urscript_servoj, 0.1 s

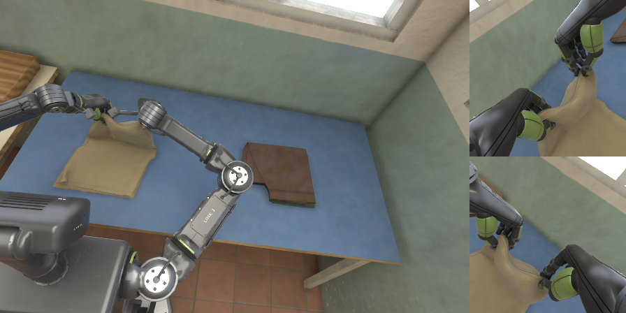R joints 107 34 -85 99 -107 69 -121, 550 -52 198, 11 16 -98, 96 23 14, 3, tips 16 34 125, 21 50 126, 8 52 127, -12 47 122, -28 49 109. L joints 97 38 -76 99 75 -71 43, 546 77 170, 4 -14 -99, -92 38 -9, 1, tips 16 -41 124, 23 -58 126, 3 -56 126, -13 -50 122, -28 -52 109. Torso joints 269. Base. Camera -104 -277 983, 58 -11 -81, 6 -98 18
servoj([1.8661, 0.5881, -1.4865, 1.7268, -1.8650, 1.2090, -2.1175]) # right
rq_move(248) # right
set_thumb([0.016, 0.034, 0.125]) # right
set_index([0.021, 0.050, 0.126]) # right
set_middle([0.008, 0.052, 0.127]) # right
set_ring([-0.012, 0.047, 0.122]) # right
set_little([-0.028, 0.049, 0.109]) # right
servoj([1.6983, 0.6546, -1.3344, 1.7211, 1.3166, -1.2322, 0.7505]) # left
rq_move(253) # left
set_thumb([0.016, -0.041, 0.124]) # left
set_index([0.023, -0.058, 0.126]) # left
set_middle([0.003, -0.056, 0.126]) # left
set_ring([-0.013, -0.050, 0.122]) # left
set_little([-0.028, -0.052, 0.109]) # left
set_torso([0.269])
set_base([0.000, 0.000, 0.0000])

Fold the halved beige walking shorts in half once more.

servoj([1.8605, 0.5829, -1.4891, 1.7127, -1.8643, 1.2035, -2.1260]) # right
rq_move(254) # right
set_thumb([0.021, 0.076, 0.102]) # right
set_index([0.018, 0.025, 0.113]) # right
set_middle([0.005, 0.038, 0.119]) # right
set_ring([-0.012, 0.048, 0.121]) # right
set_little([-0.028, 0.050, 0.109]) # right
servoj([1.6935, 0.6486, -1.3366, 1.7057, 1.3179, -1.2277, 0.7417]) # left
rq_move(255) # left
set_thumb([0.021, -0.078, 0.102]) # left
set_index([0.019, -0.036, 0.115]) # left
set_middle([0.005, -0.042, 0.119]) # left
set_ring([-0.013, -0.051, 0.121]) # left
set_base([-0.052, 0.000, 0.0000])
